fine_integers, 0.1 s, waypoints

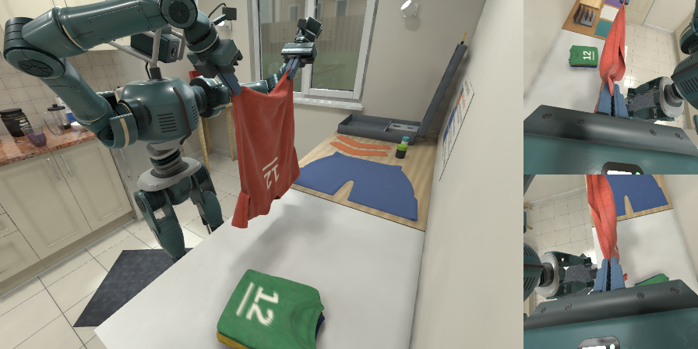R 475 -74 1361, 0 61 -79, 100 2 1, 3. L 472 204 1360, 0 -76 -65, -100 0 0, 3. Base. Camera 886 -539 1460, -51 70 -49, 82 57 -3
47471,-7381,136067,-18261,-18588,-6331,333,47225,20358,135975,17110,-17064,7910,259,0,0,0

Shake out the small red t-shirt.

47528,-7341,135957,-18232,-18568,-6335,606,47215,20345,136014,17172,-16936,8042,55,2,10,3
